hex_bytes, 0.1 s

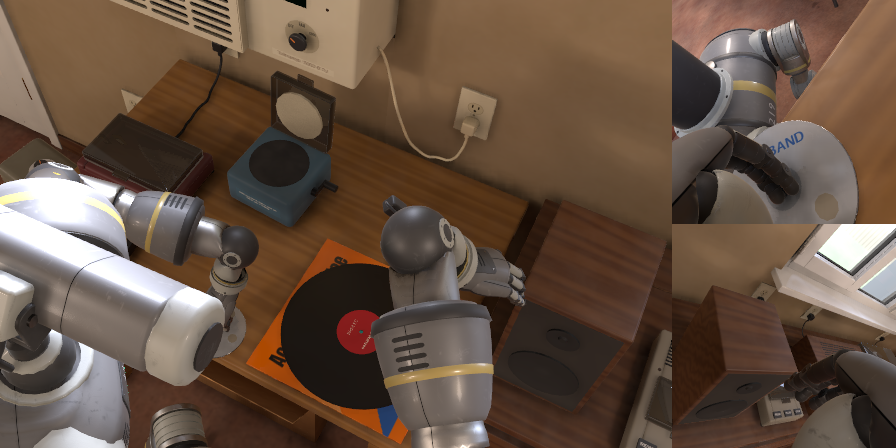R 184 814 463, 0 100 0, 96 0 29, 81, tips 13 -10 103, 18 89 104, 3 90 105, -11 90 102, -24 88 86. L -189 1259 663, 17 97 19, 66 -26 71, 29, tips 12 -18 104, 19 -58 105, 5 -60 105, -9 -34 55, -18 -33 50. Camera 1277, 2 82 57, 100 -2 0

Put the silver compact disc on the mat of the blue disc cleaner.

8008008008008008000008008008008008008008008008008008008008008008007F07CF7F28008008009DD800800800800800800800800800800800800800800800
